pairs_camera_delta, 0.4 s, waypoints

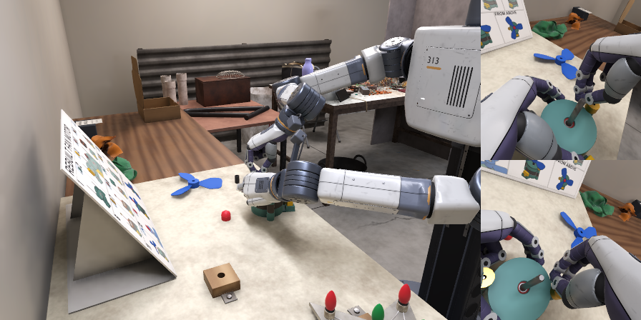R 55 36 907, 1 93 38, -97 -8 21, 0, tips 23 51 119, 24 58 126, 5 56 124, -10 43 56, -22 42 51. L 65 74 867, 23 27 93, 96 8 -26, 77, tips 16 2 124, 24 -91 126, 6 -90 125, -10 -43 56, -22 -42 51. Base. Camera 462, -2 -92 -38

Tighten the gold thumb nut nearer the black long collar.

R: position x=+2 y=-9 z=-4 rotation rx=+0.1 ry=-0.3 rz=-0.5 thumb thumb_x=-4 thumb_y=+14 thumb_z=-7 index index_x=-3 index_y=-16 index_z=-6 middle middle_x=+0 middle_y=-12 middle_z=-7 ring ring_x=+0 ring_y=+0 ring_z=+0 little little_x=+1 little_y=-1 little_z=+1 | L: position x=-1 y=-1 z=-2 rotation rx=-0.1 ry=-0.7 rz=-0.1 grip=-14 thumb thumb_x=+1 thumb_y=-25 thumb_z=+0 index index_x=+0 index_y=+10 index_z=+0 middle middle_x=-1 middle_y=+8 middle_z=-1 ring ring_x=+0 ring_y=+1 ring_z=+0 little little_x=+0 little_y=+0 little_z=+0 | base forward=-1 left=+0 turn_left=+0.0
